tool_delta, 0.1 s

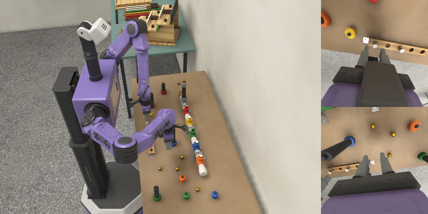R -8 1221 992, 1 100 0, 13 0 -99, 34. L -131 1266 1243, 0 100 1, 13 1 -99, 34. Base. Camera 2146, -3 69 72, 100 4 0

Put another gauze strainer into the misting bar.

R454504510500499500500 L499500506500500500500 B500500500
